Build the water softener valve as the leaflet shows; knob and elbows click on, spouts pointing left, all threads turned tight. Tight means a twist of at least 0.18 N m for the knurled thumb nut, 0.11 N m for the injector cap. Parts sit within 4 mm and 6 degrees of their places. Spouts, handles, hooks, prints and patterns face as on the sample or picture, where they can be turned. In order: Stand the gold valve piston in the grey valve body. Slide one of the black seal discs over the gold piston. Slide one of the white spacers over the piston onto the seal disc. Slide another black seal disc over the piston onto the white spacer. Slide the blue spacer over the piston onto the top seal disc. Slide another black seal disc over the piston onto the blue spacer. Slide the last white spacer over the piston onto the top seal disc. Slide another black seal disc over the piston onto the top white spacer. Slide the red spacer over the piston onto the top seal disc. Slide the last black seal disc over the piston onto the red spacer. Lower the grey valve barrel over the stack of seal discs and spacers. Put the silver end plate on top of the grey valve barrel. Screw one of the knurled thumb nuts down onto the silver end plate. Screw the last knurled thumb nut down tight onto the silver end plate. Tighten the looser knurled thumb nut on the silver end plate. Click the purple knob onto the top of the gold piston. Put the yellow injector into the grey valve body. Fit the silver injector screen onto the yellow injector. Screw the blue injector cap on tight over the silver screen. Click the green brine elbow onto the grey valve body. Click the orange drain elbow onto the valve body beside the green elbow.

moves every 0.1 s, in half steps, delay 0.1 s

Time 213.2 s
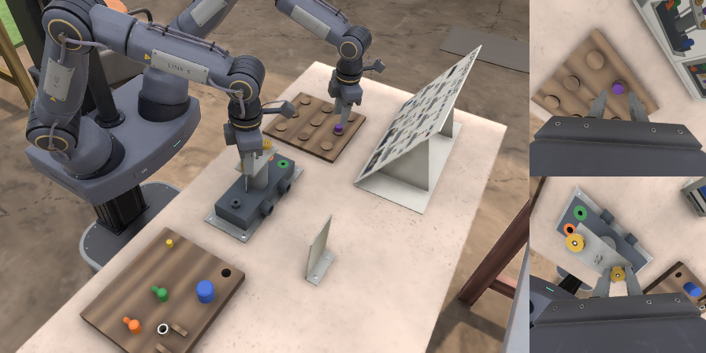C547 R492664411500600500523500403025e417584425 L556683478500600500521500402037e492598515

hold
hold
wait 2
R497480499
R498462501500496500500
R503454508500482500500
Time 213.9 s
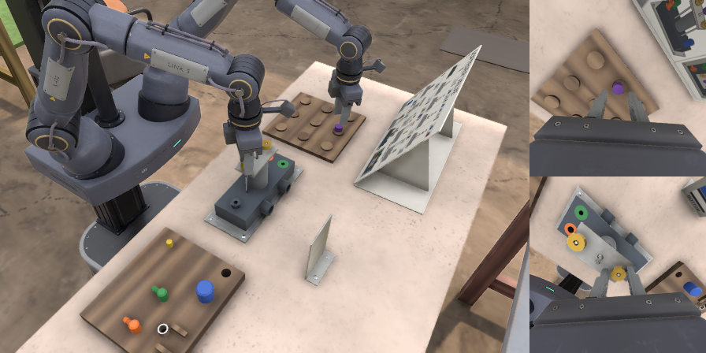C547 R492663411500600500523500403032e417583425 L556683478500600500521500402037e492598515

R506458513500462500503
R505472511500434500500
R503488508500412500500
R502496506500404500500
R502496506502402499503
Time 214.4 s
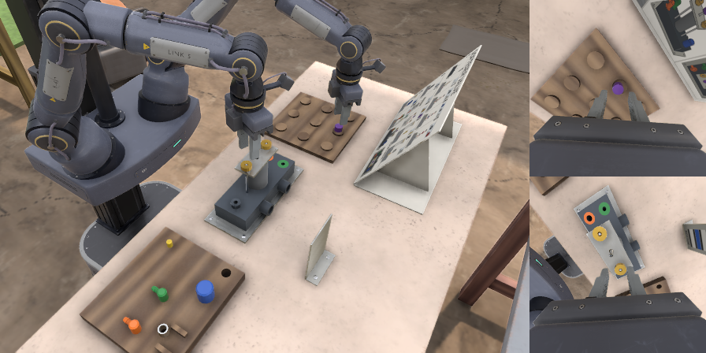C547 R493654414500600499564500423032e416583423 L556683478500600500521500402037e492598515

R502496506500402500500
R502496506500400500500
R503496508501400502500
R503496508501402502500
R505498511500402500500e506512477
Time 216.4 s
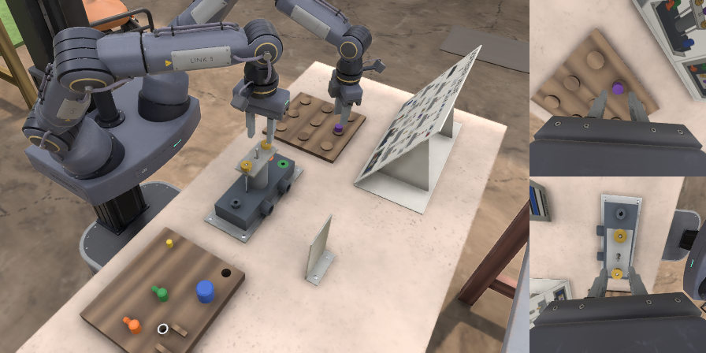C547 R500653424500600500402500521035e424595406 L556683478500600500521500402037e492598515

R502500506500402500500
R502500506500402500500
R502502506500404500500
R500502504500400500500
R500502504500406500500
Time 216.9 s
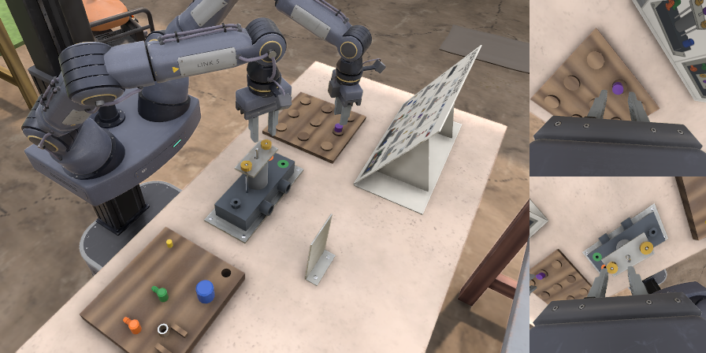C547 R501653426500600499419499442035e426598403 L556683478500600500521500402037e492598515

R502506506502416499500
R503524512502448499500
R506544517
R505546511500498500500
R499532503500500500479
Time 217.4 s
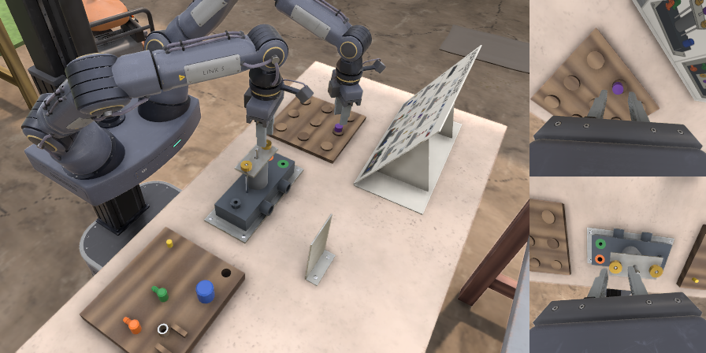C547 R502659428500600500464500407035e429602401 L556683478500600500521500402037e492598515

R497516499
hold
R498500501
hold
hold
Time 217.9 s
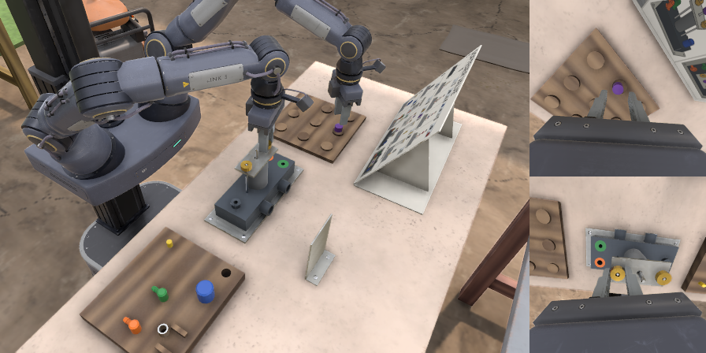C547 R503663429500600500464500407025e429603401 L556683478500600500521500402037e492598515

hold
hold
R498500501500546500500e502500503
R498500501500590500500
R498500501500606500500
R498500501500608500500
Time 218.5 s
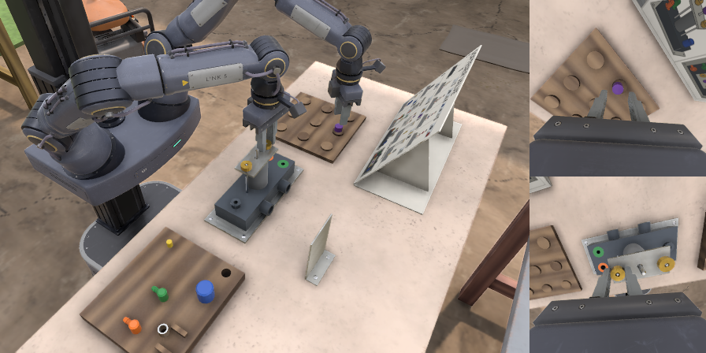C547 R503663429500600500423500437025e429601403 L556683478500600500521500402037e492598515

R498500501500610500500
R498498501498606501500
R498498501498608501500
R498498501500610500500
R498498501500610500500e500492514
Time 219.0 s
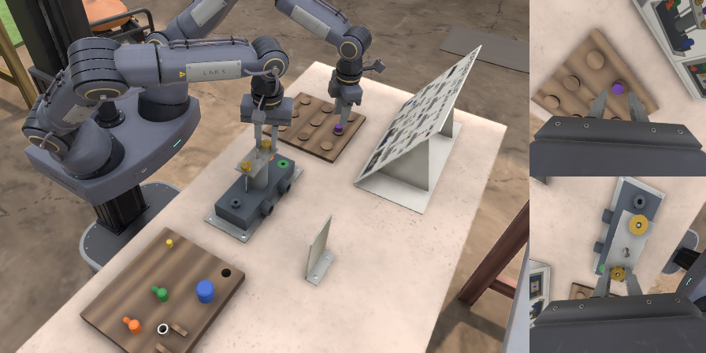C547 R503663429500600500406500533025e427597408 L556683478500600500521500402037e492598515

R498498501500608500500
R498498501500608500500
R498498501500610500500
R498498501500610500500
R498498501498608501500
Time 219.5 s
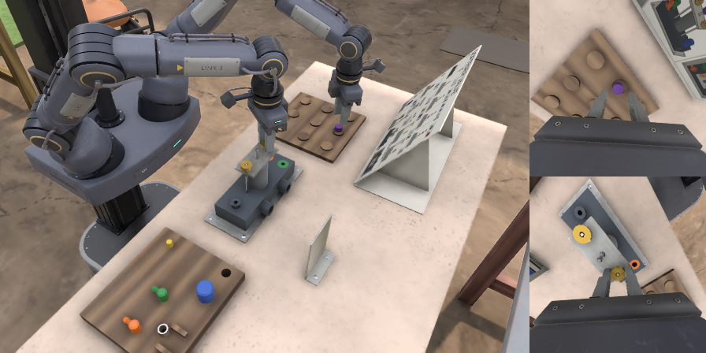C547 R503663429500600500478500598025e427593413 L556683478500600500521500402037e492598515

R498498501498608501500
R498498501499608498500
R498498501499610498500
R498498501497610499500
R498498501498610501500
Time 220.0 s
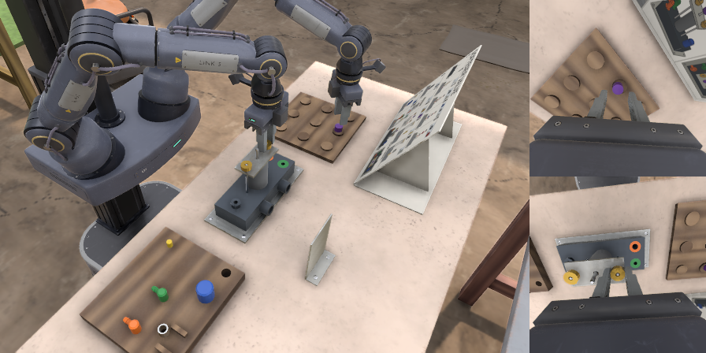C547 R503664429500600500563500578025e426591418 L556683478500600500521500402037e492598515

R498498501500610500500
R498498501500610500500
R498498501499610498500e503498519
R498498501499610498500
R498498501500608500500
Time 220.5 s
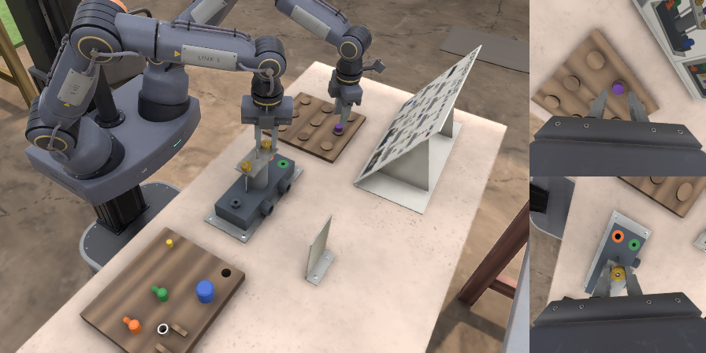C547 R503664429500600500599500487025e426589425 L556683478500600500521500402037e492598515

R498498501500608500500
R498498501500604500500
R498498501500566500500
R497498499499526498500
hold
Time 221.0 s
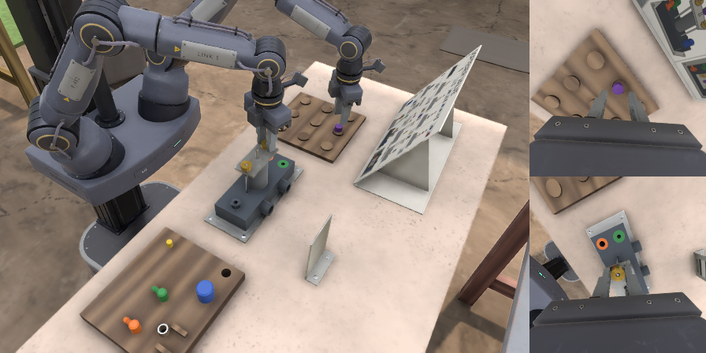C547 R503664429499600500562500421025e426588431 L556683478500600500521500402037e492598515

R497498499500502500500
hold
hold
R497498499500502500510
R497498499500502500507
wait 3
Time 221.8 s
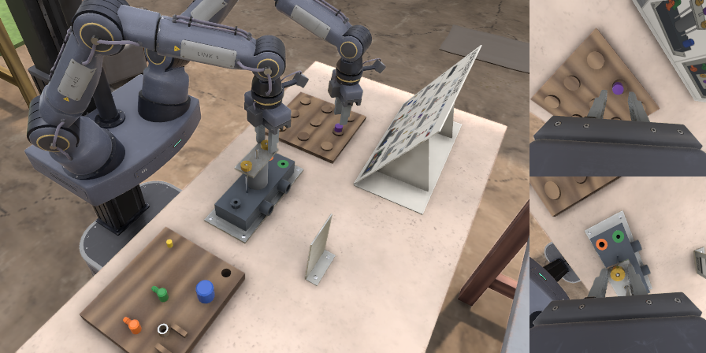C547 R503663429500600500561500421034e426588431 L556683478500600500521500402037e492598515

hold
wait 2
R497480499
R494460499
R484440486
R471432474500496500500
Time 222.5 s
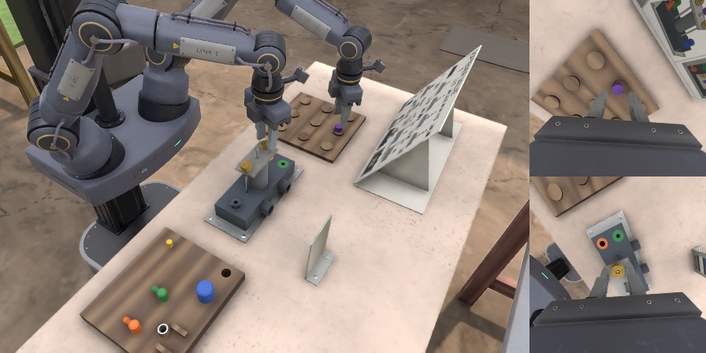C547 R502658428500600500560500420032e424587431 L556683478500600500521500402037e492598515

R457462459504486495500
R445500448507474493495
R435528437507470493500
R431536435507472493500
R428538433507474493500
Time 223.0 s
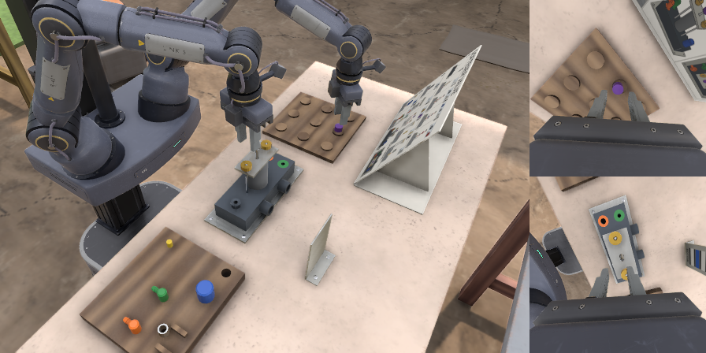C547 R489655415504600505574500433032e409580420 L556683478500600500521500402037e492598515

R425538429508474495500
R427538431508474495500
R427538431508474495500
R424538430508472495500
R425538432509472496500 L497500499
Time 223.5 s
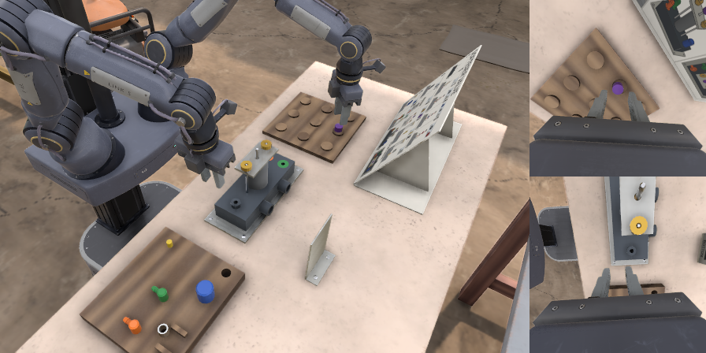C547 R472665398507599513587500451027e397579411 L556683478500600500521500402037e492598515

R429538434508474497500 L497510499
R431536435508474497500 L498524501
R441532445508476497500 L498532501
R451526458506480498500 L498534501
R469524475 L498530501
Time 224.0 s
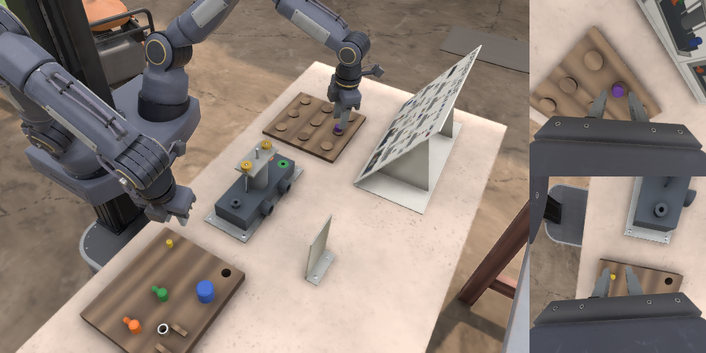C547 R453675380507597523596500473027e390581403 L556687478500600500521500402037e493599515

R485522488 L498520501
R493514497500500500500 L498510501
hold
hold
L498498501500500500473
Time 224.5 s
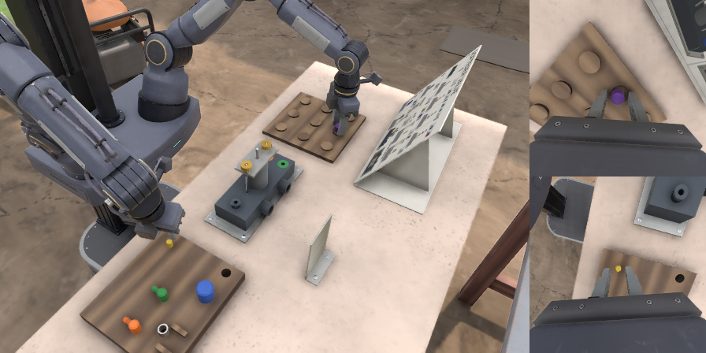C547 R449680377506597525597500478027e390582401 L556692478500600500521500402037e494601514

hold
hold
hold
hold
hold
hold
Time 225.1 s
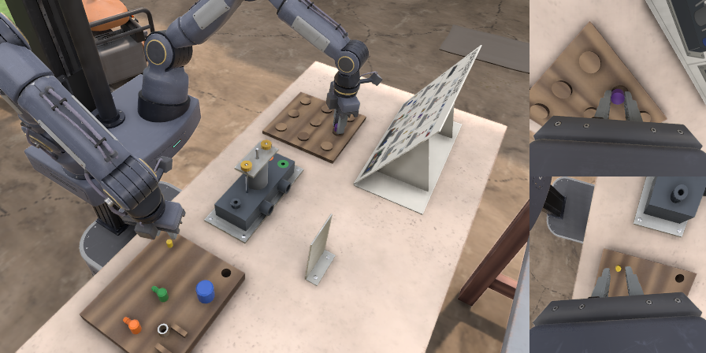C547 R449680377506597525597500478027e390582401 L556692478500600500521500402022e494601514

hold
L498482501
L496464498
L482452483
L464452466
R497500499 L447454451
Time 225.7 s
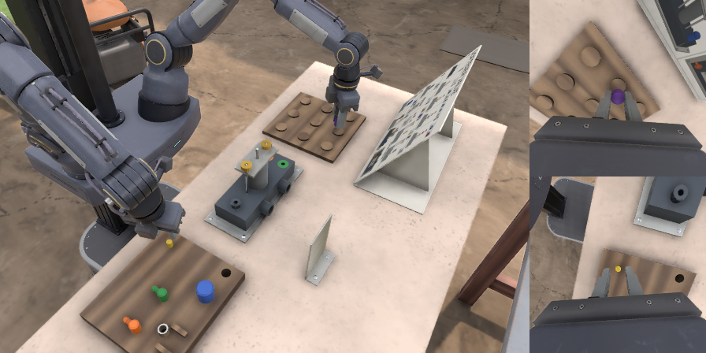C547 R449680377506597525597500478027e390582401 L554685476500600500521500402022e492598515

L436454439
L430456433
L430458436
L433458436e468478476
L433458436
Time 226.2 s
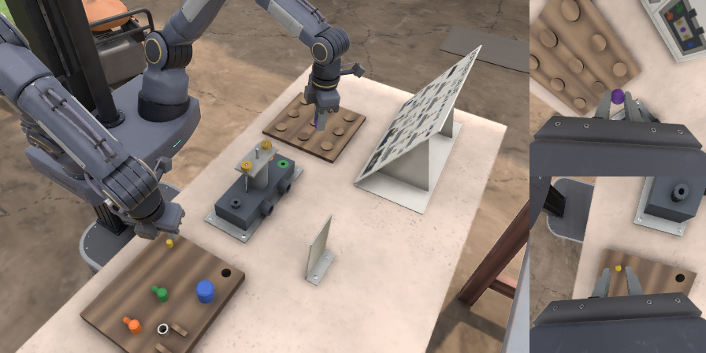C547 R449680377506597525597500478027e390582401 L536673459500600500521500402022e483591511

L431458435
L429458434
L431458435
L431458435
L430458433
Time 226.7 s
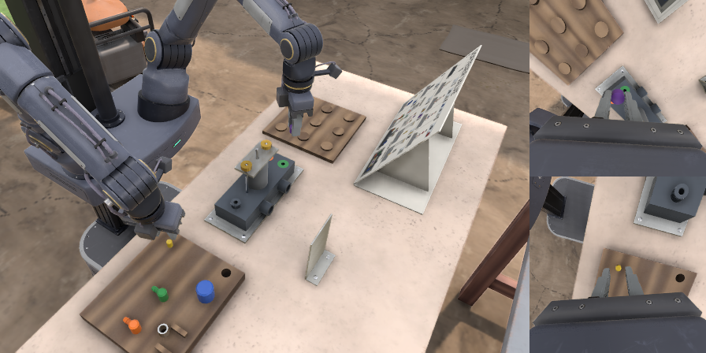C547 R449680377506597525597500478027e391582401 L516661439500600500521500402022e474586503

L431458435
L434460438
L439464442
L448478453
L460490464
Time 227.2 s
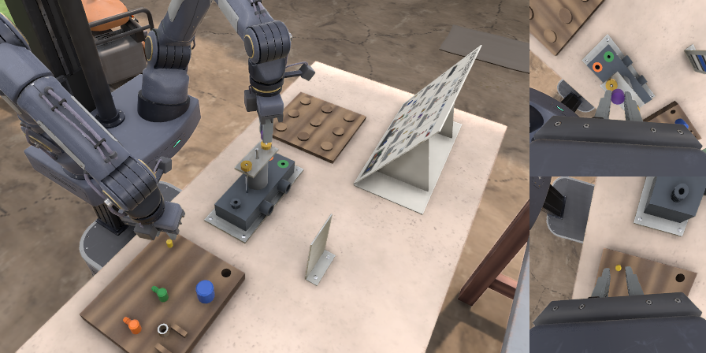C547 R449680377506597525597500478027e391582401 L501652423500600500521500402022e469586496

L478508481
L491518494
L498516501
hold
hold
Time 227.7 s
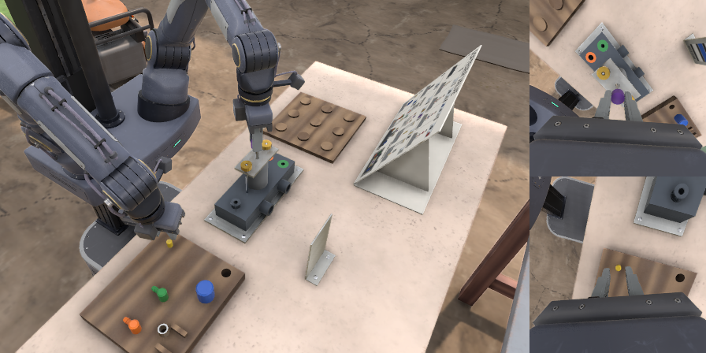C547 R449680377506597525597500478027e391582401 L497654419500600500521500402022e468587492

hold
hold
hold
L499498503
L500498504
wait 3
L498504501
L498510501
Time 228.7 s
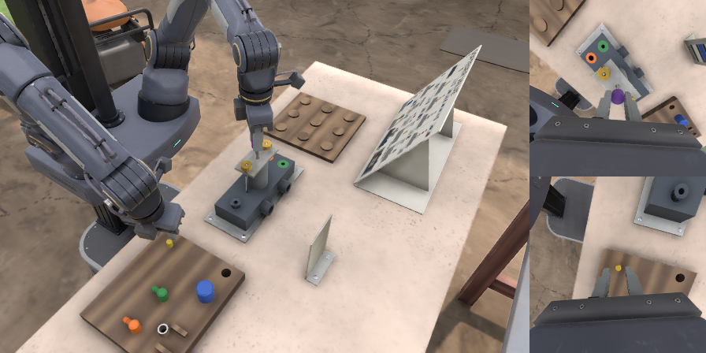C547 R449680377506597525597500478027e391582401 L497655420500600500521500402022e468587492

L499514503
L499516503
L499516503
L497518502
L497518502
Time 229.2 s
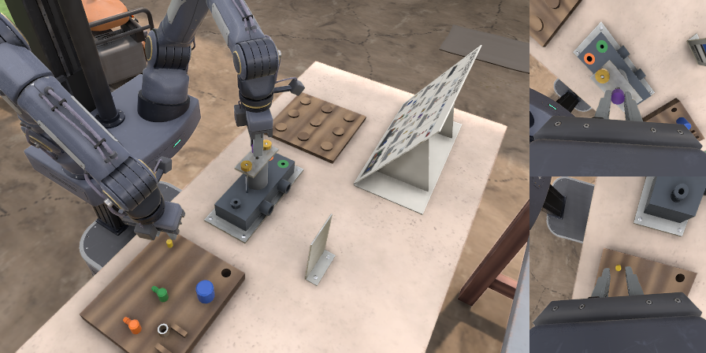C547 R449680377506597525597500478027e391582401 L497659420500600500521500402022e469587492

L497518502
L498522501
L498528501
hold
hold
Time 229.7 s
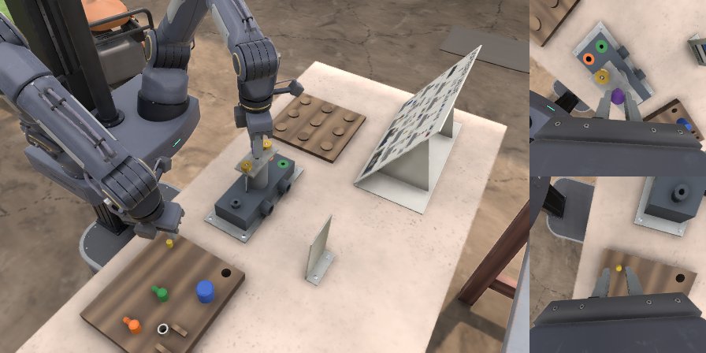C547 R449680377506597525597500478027e391582400 L497660420500600499521499402022e469587492

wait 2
L497520502
L497512502
L497504502
L497496502e492498495
L497494502
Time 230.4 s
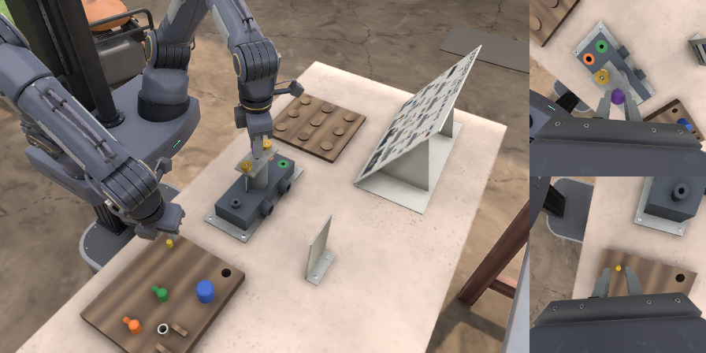C547 R449680376506597525597500478027e391582400 L497660420500600500521500402022e468587492

hold
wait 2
L497494502500498500510
L497494502500498500509
hold
hold
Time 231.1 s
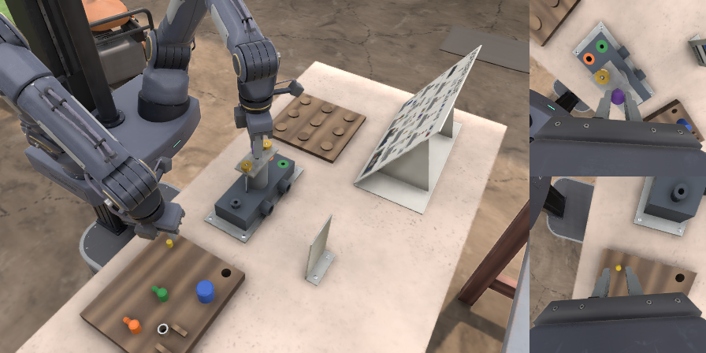C547 R449680377506597525597500478027e390582401 L497660420500600500522500402022e468587492

L501494502
L502482503
L504470509
L512472537
R499498503 L526484566
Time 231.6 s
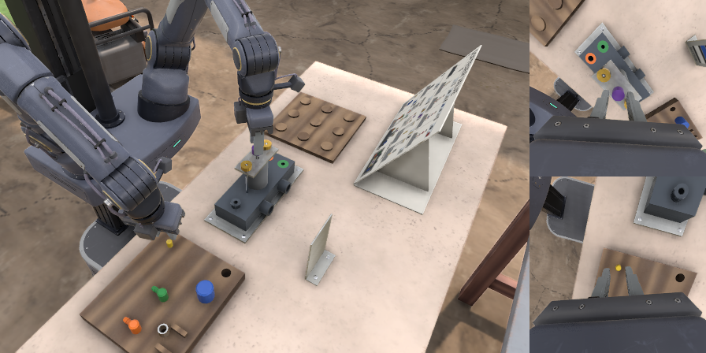C547 R449680377506597525597500478027e390582401 L497655420500600500522500402031e467587492

L536494589
L539498594
L541498600
L540500598
L540500598
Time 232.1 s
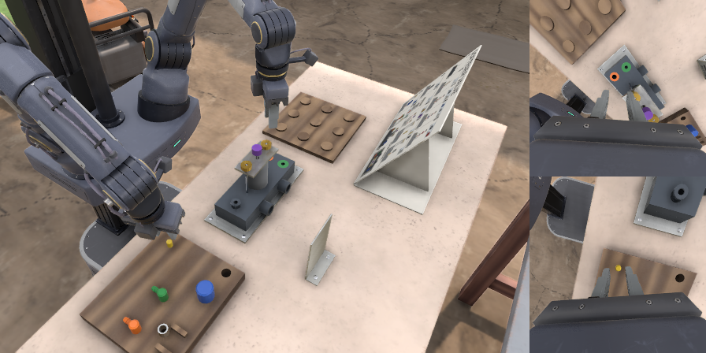C547 R449680377506597525597500478027e390582401 L508653445500600500522500402031e468581513

L539500596
L540500598
R498500501 L540500595
R499512503 L540498595
R500524504 L535498591
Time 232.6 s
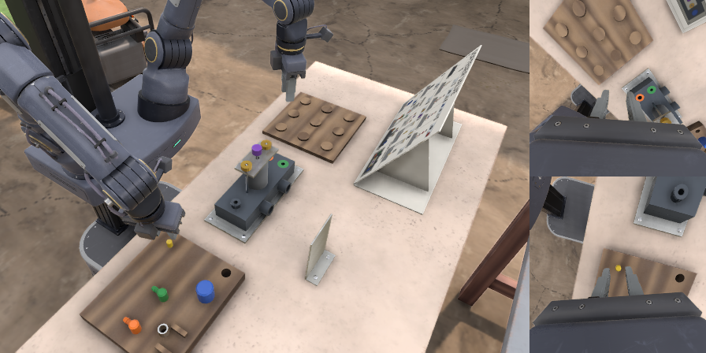C547 R449680377506597525597500478027e391582400 L518654468500600500522500402031e466579525

R499532503 L531500578
R498536501 L525502565
R498530501 L514510541
R497520502500498500500 L506514520
R498510501 L502512506
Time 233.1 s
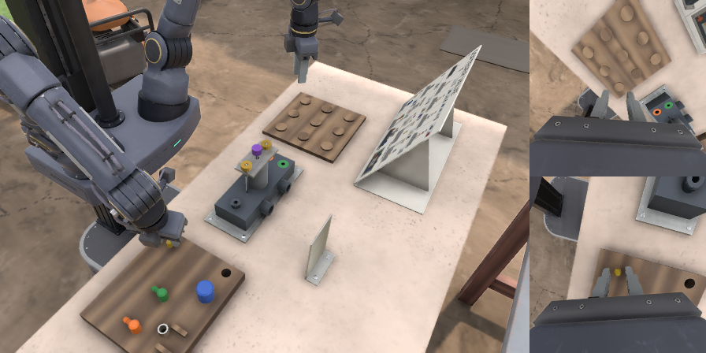C547 R449688377506597525597500478027e394584398 L526655487500600500522500402031e464579533

hold
hold
R498498501500500500480
hold
hold
hold
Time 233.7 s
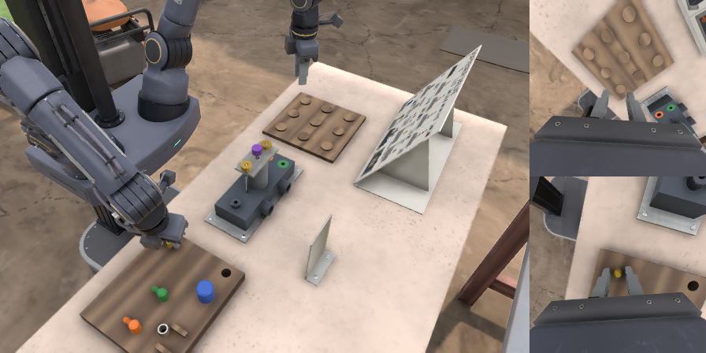C547 R449689377505597525598500479027e395585398 L526657488500600500522500402031e465579533

hold
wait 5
L497498499
hold
hold
hold
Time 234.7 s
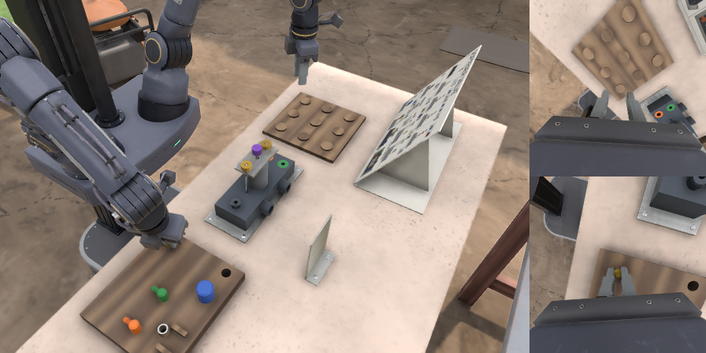C547 R449689377505597525598500479011e395585398 L526656487500600500522500402031e465579533

R498484501
R502468503
R515458512
R530458524
R554466539
